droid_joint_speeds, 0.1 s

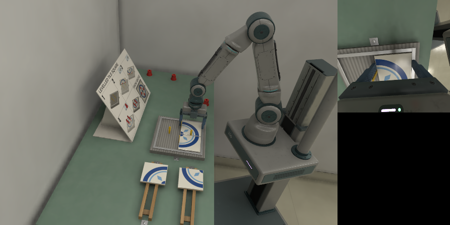R joints 30 16 6 138 -4 27 -87, 362 -133 37, 0 0 -100, -92 39 0, 99. Torso joints 499. Base. Camera 809 797 915, -25 -74 -62, -96 27 7

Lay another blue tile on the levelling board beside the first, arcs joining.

[0.00, 0.00, 0.00, 0.00, 0.01, 0.00, -0.01, 0.00, 0.000, 0.000, 0.000, 0.00]
